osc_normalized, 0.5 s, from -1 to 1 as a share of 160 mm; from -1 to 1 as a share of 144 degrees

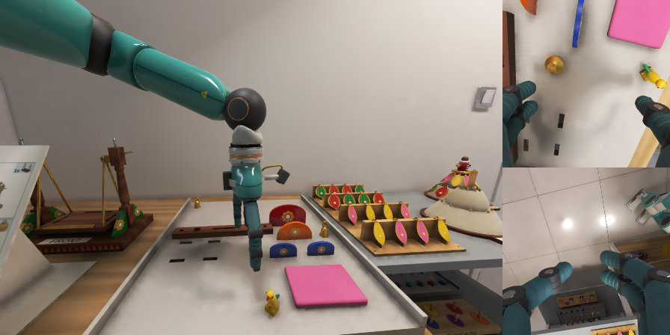R 365 -408 326, 1 1 -100, -65 76 0, 29, tips 0 -24 145, 12 23 146, -12 23 147. L 375 281 86, 1 -1 -100, -53 -85 0, 106, tips 0 62 146, 12 -61 147, -12 -61 147. Base. Head 46 11. Camera 175 65 284, 68 70 -20, 72 -70 0

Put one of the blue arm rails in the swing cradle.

[0.000, 0.000, 0.000, 0.000, 0.000, 0.000, 0.53, 0.000, 0.000, 0.000, 0.000, 0.000, 0.000, 0.000, 0.000, 0.000, 0.000, 0.000, 0.000, 0.000, 0.000, 0.000, -0.68, 0.000, 0.000, 0.000, 0.000, 0.000, 0.000, 0.000, 0.000, 0.000, 0.064, -0.041, 0.003, 0.000, 0.000]
